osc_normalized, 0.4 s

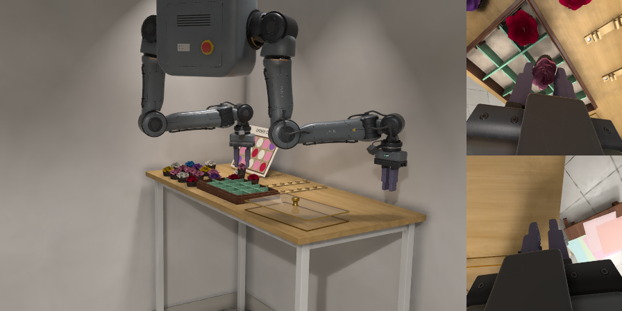R 201 -590 886, 0 0 -100, -28 -96 0, 16. L 299 36 882, 0 0 -100, 30 -95 0, 33. Base. Camera -1684 -1130 1299, 84 51 -16, 52 -85 1

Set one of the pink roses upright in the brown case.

[0.000, 0.000, 0.000, 0.000, 0.000, 0.000, 0.66, 0.012, 0.000, -0.103, 0.000, 0.000, 0.000, 0.36, 0.000, 0.000, 0.000]
